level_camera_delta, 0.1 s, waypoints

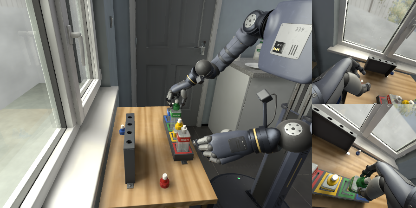R 114 395 796, 0 100 0, -99 0 14, 27, tips 15 25 124, 24 66 125, 6 67 125, -10 41 61, -21 40 56. L 148 328 434, -36 57 74, 90 0 44, 16, tips 15 -25 124, 15 -69 125, 6 -43 74, -10 -40 66, -22 -39 60. Camera 556, 2 44 90, 100 -3 0

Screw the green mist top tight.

R500500500500522500485t503526492i498488496m500489496r500501496l500500497 L500500500500500500499t500500500i500501500m500500500r500500500l501500499
